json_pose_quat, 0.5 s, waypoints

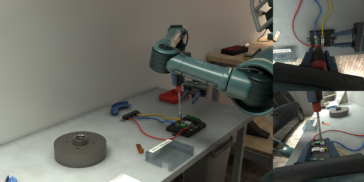R 435 -61 117, -14 95 -29, 99 15 0, 42. L 443 22 219, -8 -4 -100, -31 -95 6, 33. Base. Camera -286 1294 652, 57 -76 -31, -80 -60 2
{"right": {"position": [0.435, -0.061, 0.117], "rotation": [0.450, -0.524, -0.609, -0.390], "gripper": 0.042}, "left": {"position": [0.443, 0.022, 0.219], "rotation": [0.027, 0.987, -0.156, -0.037], "gripper": 0.033}, "base": [0.000, 0.000, 0.000]}

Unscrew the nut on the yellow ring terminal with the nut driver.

{"left": {"position": [0.452, 0.017, 0.217], "rotation": [0.075, 0.751, -0.656, -0.024], "gripper": 0.000}}
